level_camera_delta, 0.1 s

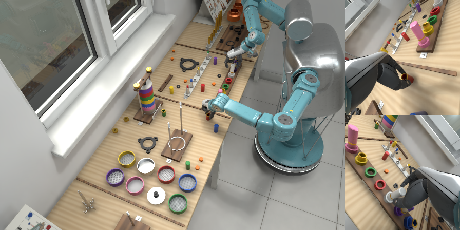R 290 1087 1272, 0 100 0, -98 0 18, 25, tips 15 19 124, 15 75 125, 6 44 73. L 128 1141 956, 0 100 -1, 50 0 -87, 9, tips 15 -30 125, 15 -64 126, 6 -43 74. Base. Camera 1177, -4 76 64, 100 5 0

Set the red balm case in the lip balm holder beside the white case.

R499482500500500500499t500500500i500499500m500500501 L500480504501500500491t501488496i502513496m500500497 B500500500
